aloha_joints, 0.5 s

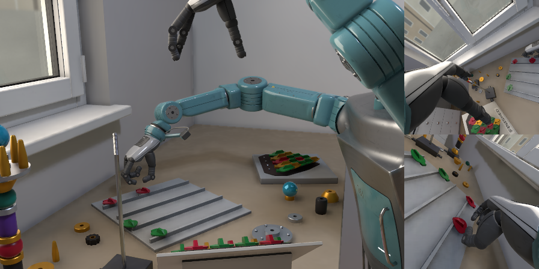R joints 123 44 -110 71 115 -41 -17, 733 -248 32, 5 8 -100, 81 58 9, 9, tips 17 30 107, 18 64 108, 7 43 74. L joints 158 16 -79 66 93 -106 52, 561 87 416, 0 0 -100, -100 0 0, 96, tips 15 12 123, 21 -106 124, 4 -106 125. Torso joints 82. Base. Camera 618 846 464, -5 -96 -26, -100 6 -1
[2.763, 0.273, -1.385, 1.154, 1.628, -1.847, 0.904, 1.00, 0.015, 0.012, 0.123, 0.021, -0.106, 0.124, 0.004, -0.106, 0.125, 2.145, 0.760, -1.916, 1.241, 2.007, -0.712, -0.291, 0.10, 0.017, 0.030, 0.107, 0.018, 0.064, 0.108, 0.007, 0.043, 0.074, 0.082, 0.000, 0.000, 0.000]

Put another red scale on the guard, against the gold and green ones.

[2.763, 0.272, -1.385, 1.154, 1.628, -1.847, 0.905, 1.00, 0.015, 0.012, 0.123, 0.021, -0.106, 0.124, 0.004, -0.106, 0.125, 2.176, 0.776, -1.992, 1.377, 1.879, -0.609, -0.109, 0.00, 0.017, 0.035, 0.107, 0.018, 0.055, 0.108, 0.007, 0.043, 0.073, 0.082, 0.000, 0.000, 0.000]
